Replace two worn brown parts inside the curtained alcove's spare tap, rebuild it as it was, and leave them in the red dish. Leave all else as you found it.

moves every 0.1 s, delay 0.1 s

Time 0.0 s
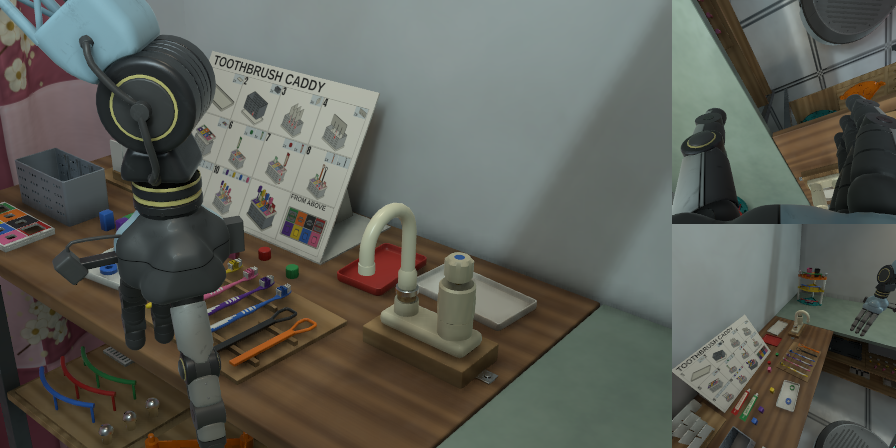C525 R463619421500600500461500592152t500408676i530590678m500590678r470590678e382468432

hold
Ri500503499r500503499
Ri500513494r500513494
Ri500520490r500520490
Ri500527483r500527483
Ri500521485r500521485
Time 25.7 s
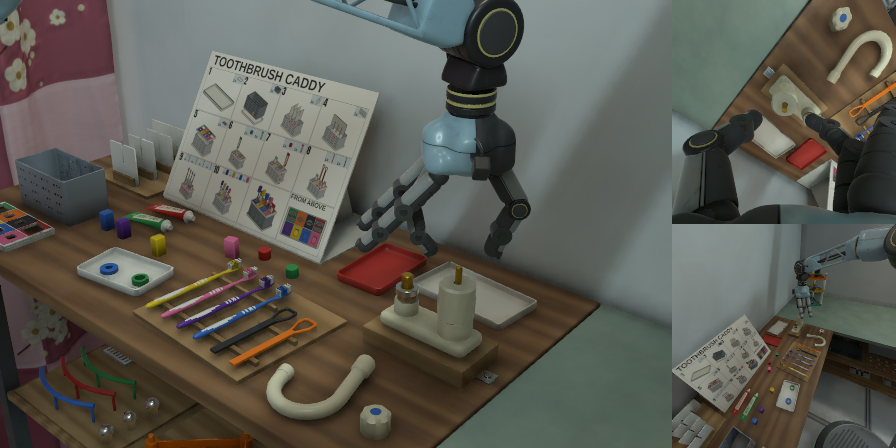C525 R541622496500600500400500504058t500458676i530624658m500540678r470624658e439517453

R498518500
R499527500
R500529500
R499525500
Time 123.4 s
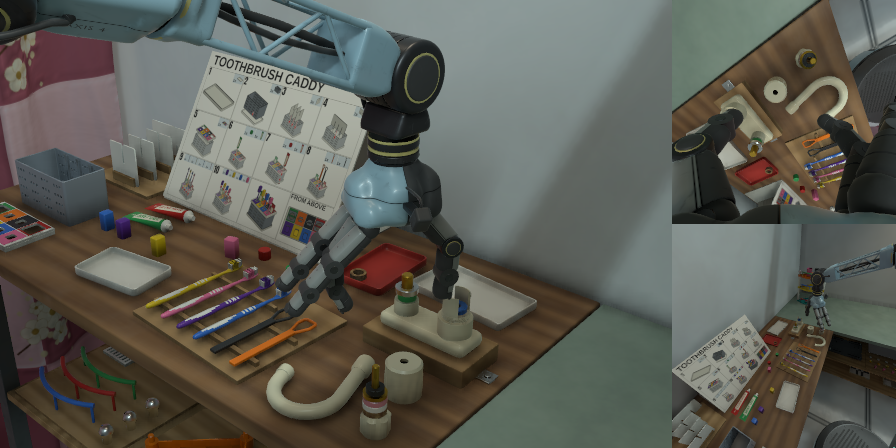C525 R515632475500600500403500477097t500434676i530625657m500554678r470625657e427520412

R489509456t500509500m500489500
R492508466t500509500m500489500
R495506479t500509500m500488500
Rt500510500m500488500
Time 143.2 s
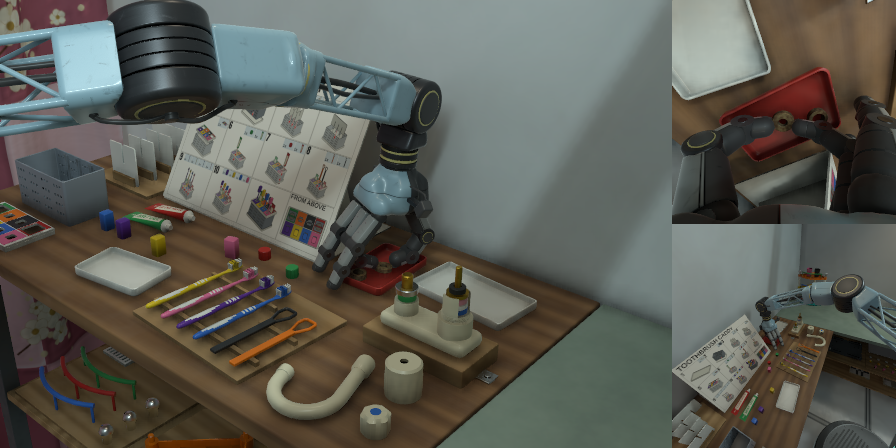C525 R519665560489599496409488461021t500476658i530599675m500520660r470599675e453559482

Rt500507496m500489495
Rt500502499m500496499
Rt500499500m500501500
hold
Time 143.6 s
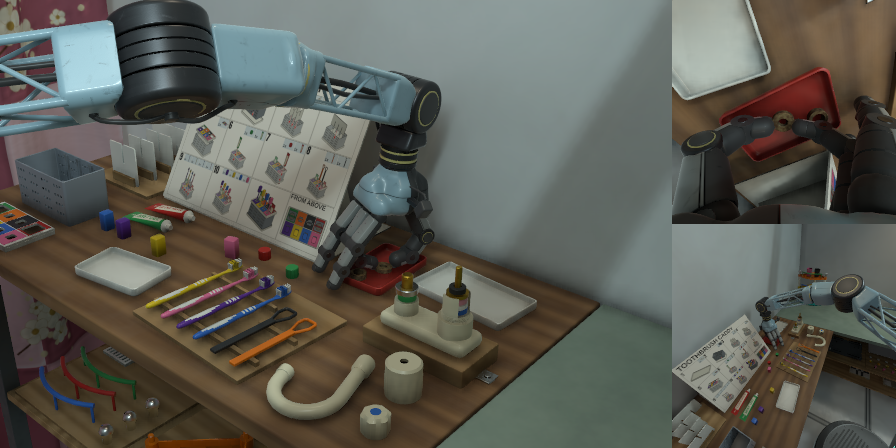C525 R519665560489599496409488461021t500476658i530599675m500520660r470599675e453559482

Rt500498500
Rt500498500m500502500
Rt500496500i500511494m500505500r500511494
Rt500497500i500515491r500515491
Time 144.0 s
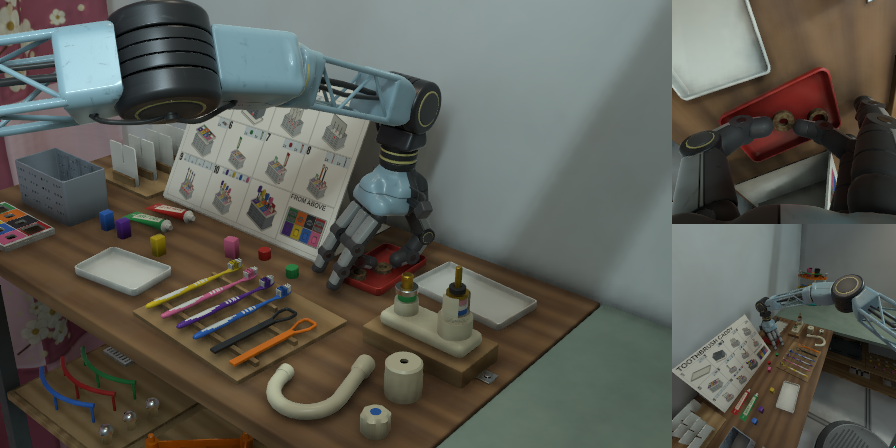C525 R519665560489599496409488461026t500474658i530602674m500523660r470602674e453559482

Rt500498500i500513492r500513491
Ri500507495
Ri500506495r500512490
Ri500507494r500514488
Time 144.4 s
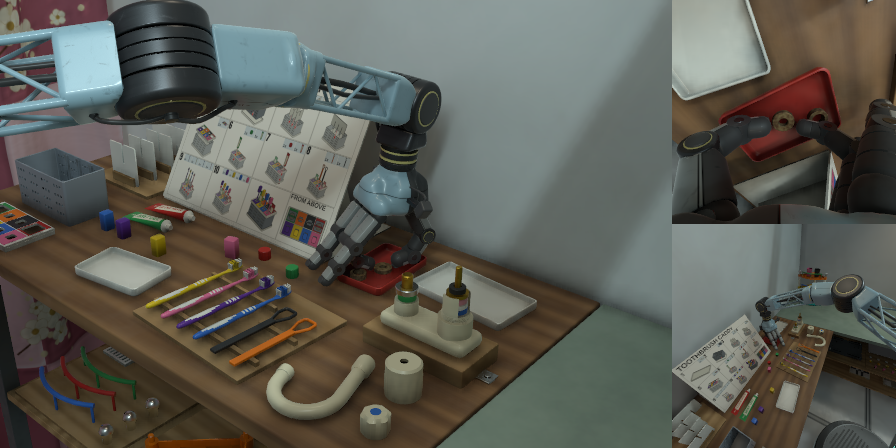C525 R519665560489599496409488461030t500472658i530616665m500526660r470612667e453559482

Rt500501500i500505496
Rt500501500i500506495r500507494
Rr500506495
R500499500i500505496r500503497
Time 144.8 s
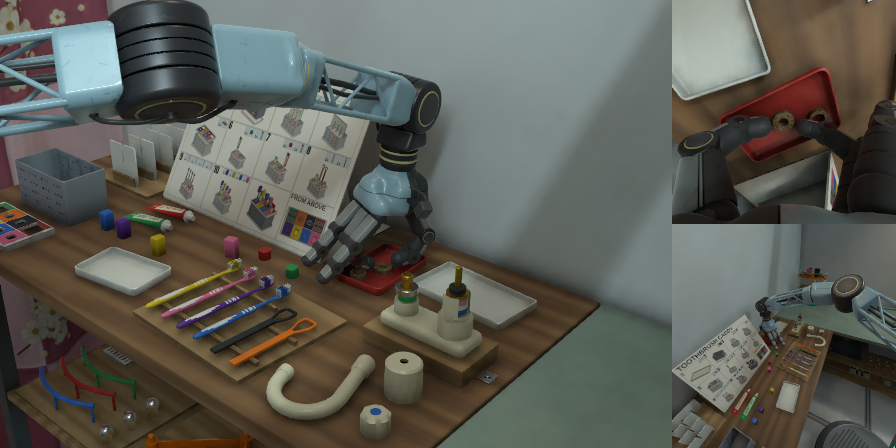C525 R519665560489599496409488461030t500472658i530619662m500526660r470621660e453559482

R500490500i500505496r500504496
R500479500i500505496r500502498
R500469499
R500465499
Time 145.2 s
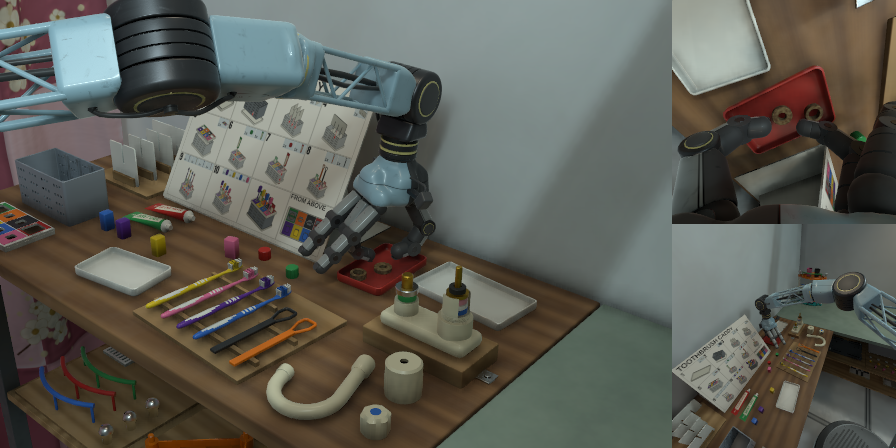C525 R519658560489599496409488461030t500472658i530624658m500526660r470624657e452555481

R500469500
R500475501
R500487501
R500495500
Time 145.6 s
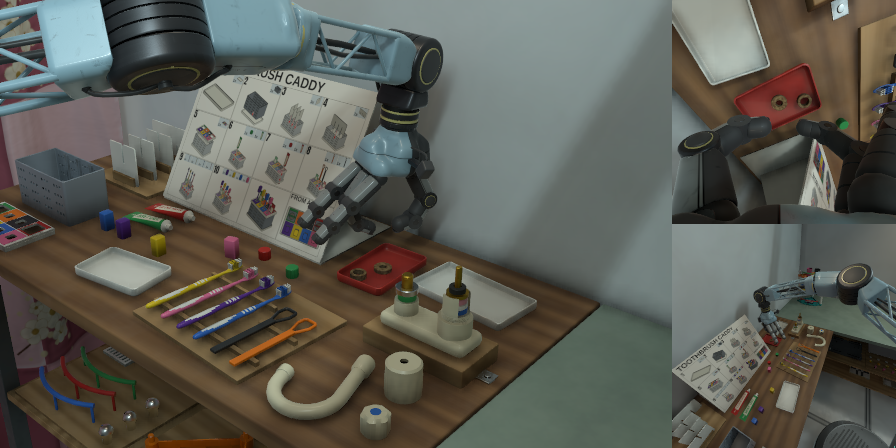C525 R520648560489599496409488461030t500472658i530625657m500526660r470625657e451549480

hold
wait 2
Rt500493508m500508507
Rt500474518m500527517
Rt500451520m500550519
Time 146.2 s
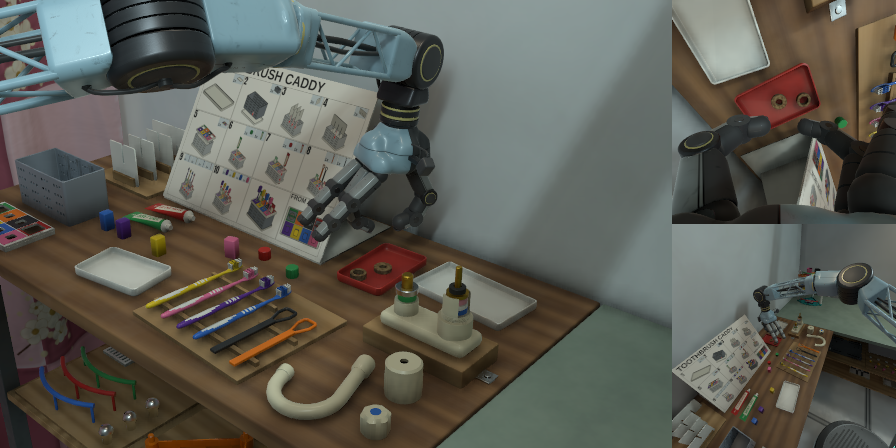C525 R519648560489599496409488461048t500464666i530625657m500536669r470625657e451549480

Rt500446510m500554509
Rt500460501
Rt500478496m500517497
hold
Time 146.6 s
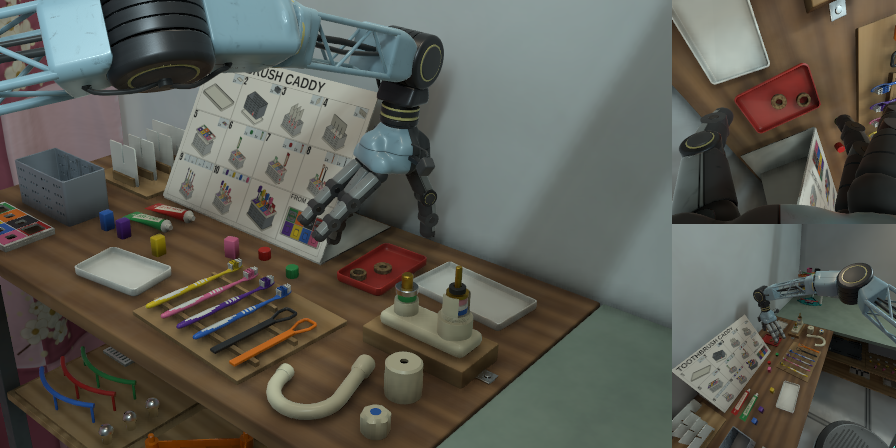C525 R519648560489599496409488461152t500411677i530625657m500589678r470625657e451549480

hold
R494499491500496500500t500501500m500498500
R488498480500491499500t500504500m500494500
R483496465500486499500t500508500m500492500
